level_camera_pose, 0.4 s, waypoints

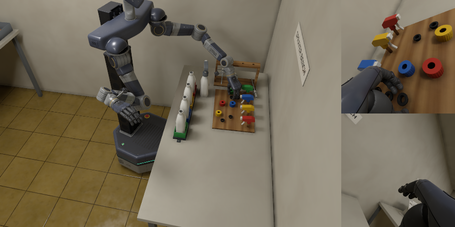R -200 1022 971, 54 65 -54, 46 -76 -46, 96, tips 15 -12 123, 21 106 124, 4 106 125, -13 107 122, -28 104 102. L 388 1297 1462, -1 100 0, -50 -1 87, 37, tips 15 -21 124, 24 -73 125, 6 -72 125, -10 -40 66, -22 -39 60. Base. Camera 1331, -2 71 71, 100 3 0
R450755493554565446546424454096t500500500i500500500m500500500r500500500l500500500 L597824615499600500450499587037t500500500i500500500m500500500r500500500l500500500 B500500500

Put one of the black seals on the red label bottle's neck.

R450756493 L597826616500600500450500587034t500496500i500504500m500504500r500499499
